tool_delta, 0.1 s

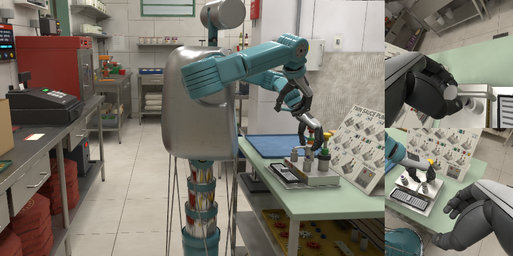R 302 194 1094, -35 83 43, 93 33 14, 40, tips 15 19 125, 21 74 125, 4 74 125. L 449 377 1287, 0 100 0, -74 0 67, 21, tips 15 -30 124, 24 -65 126, 6 -66 125. Base. Camera 529, 0 23 97, 100 0 0

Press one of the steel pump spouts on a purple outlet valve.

R500500500500500500499t500500500i500499500m500500499 L499503502500503502485t504472489i497516495m499512495 B500500500
